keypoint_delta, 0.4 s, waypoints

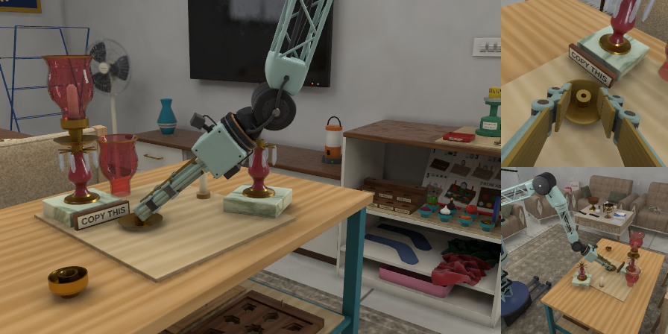R -217 335 957, -77 63 3, 4 0 100, 46. Base. Camera 390, 0 26 97, 100 0 0

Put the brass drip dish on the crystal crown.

R488511500499499500500499500 B500500500
